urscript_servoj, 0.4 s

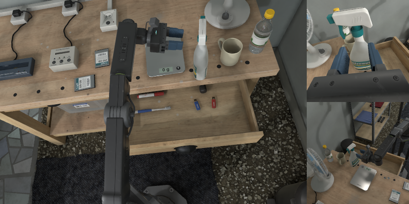R joints -38 66 27 100 -91 92, 594 241 373, 58 -80 -17, -81 -59 0, 43. Camera 182 -128 1068, 22 37 -90, 65 -75 -15
servoj([-0.6561, 1.1432, 0.4651, 1.7455, -1.5893, 1.6094])
rq_move(138)

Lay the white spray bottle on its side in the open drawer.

servoj([-0.5867, 1.1538, 0.4649, 1.7428, -1.5279, 1.6099])
